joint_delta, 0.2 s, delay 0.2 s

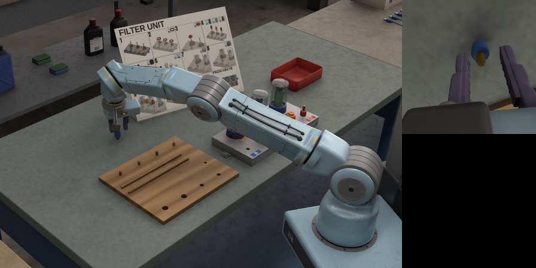R joints 39 70 -25 38 -4 79 10, 560 -546 895, 2 -18 -98, -99 -10 0, 32. Torso joints 511. Base. Camera 802 1040 1918, -26 -80 -55, -96 29 4

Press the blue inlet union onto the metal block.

R499504504519509472507500 B500500500
